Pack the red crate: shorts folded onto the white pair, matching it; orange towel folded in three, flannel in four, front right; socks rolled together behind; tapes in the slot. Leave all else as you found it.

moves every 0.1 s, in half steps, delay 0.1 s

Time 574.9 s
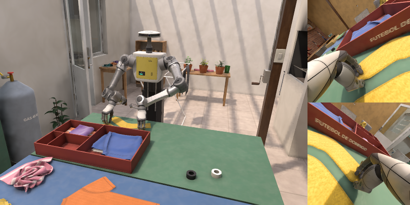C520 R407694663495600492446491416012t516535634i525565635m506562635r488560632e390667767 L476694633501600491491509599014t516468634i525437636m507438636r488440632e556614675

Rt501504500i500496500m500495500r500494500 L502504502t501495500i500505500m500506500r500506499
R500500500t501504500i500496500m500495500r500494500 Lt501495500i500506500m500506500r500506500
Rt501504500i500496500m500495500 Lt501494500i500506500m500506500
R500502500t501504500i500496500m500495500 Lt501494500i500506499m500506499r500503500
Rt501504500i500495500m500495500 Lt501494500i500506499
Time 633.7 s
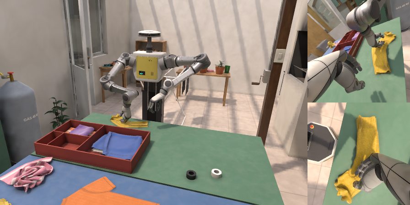C520 R436687673439561551547580462018t516534635i525568635m507568635r489568631e397624721 L504661650500600500589500546031t515473634i525426635m506425635r489425631e599567689

hold
hold
hold
R499492504497500497500t500498500i500501500m500501500r500501500
R499484504494500491500
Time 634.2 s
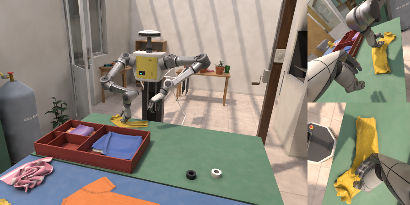C520 R436686673440562550548578460018t516533635i525568635m507568635r489568631e396624721 L504661649500600500589500546031t515473634i525426635m506425635r489425631e599567689

R495478505489500488500t499496500i500503500m500503500r500504500
R493474508486500484500t500499500i500501500m500501500r500501500
R493468508483500479500t499497500i500504500m500504500r500504500
R491468508480500476500t500499500i500501500m500501500r500501500
R490476510480502474500t499496500i500504500m500504500r500504500
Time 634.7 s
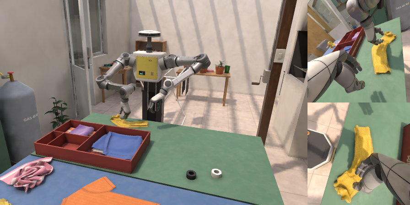C520 R435680673451578540560563450026t515530635i525572635m507572635r488573631e384624728 L504661650500600500589500546031t515473634i525426635m506425635r489425631e599567689

R486484511480502474500t500499500i500501500m500501500r500501500
R484488514480500476500t499496499i500504500m500504500r500504500
R481490516480500476500t500499500i500501500m500501500r500501500
R478492521480500474500t499496500i500504500m500504500r500503500
R474494524480500474500t500498500i500501500m500501500r500501500
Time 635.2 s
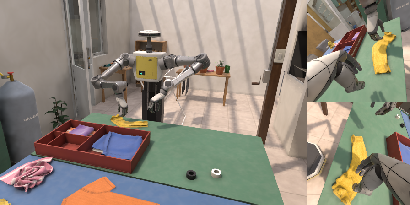C520 R432677676472593523572536441033t515526634i525575635m507575635r488576631e369629743 L504661650500600500589500546031t515473634i525426635m506425635r489425631e599567689

R469496527480500474500t499496500i500504500m500504500r500504500
R465498530480500474500t500499500i500501500m500501500r500501500
R464498532480500474500t499496500i500504500m500504500r500504500
R462498533480500476500t500499500i500501500m500501500r500501500
R464498530481502479500t499496500i500504500m500504500r500504500
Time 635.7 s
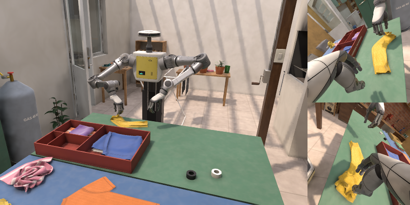C520 R424677683495600504577507437042t514522634i525580635m507580635r488580631e356635766 L504661650500600500589500546031t515473634i525426635m506425635r489425631e599567689

R469500527484502481500t500499500i500501500m500501500r500501500
R476500522489500486500t499496500i500504500m500504500r500504500
R481500516494500489500t499495500i500505500m500505500r500505500
R492500510497500495500
Ri500502500
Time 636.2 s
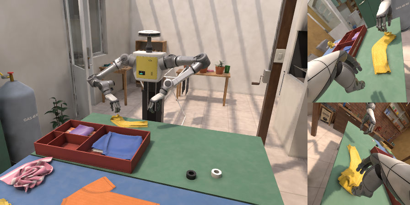C520 R419677687507600494576491436053t513516634i525586635m507586636r488586631e351636780 L504661650500600500589500546031t515473634i525426635m506425635r489425631e598567689

hold
hold
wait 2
R495502507500502500500t500501500i500499500m500499500r500499500
R492504512500504498500t500503500i500498500m500498500r500498500
R489506515500506498500t500504500i500499500m500499500r500497500
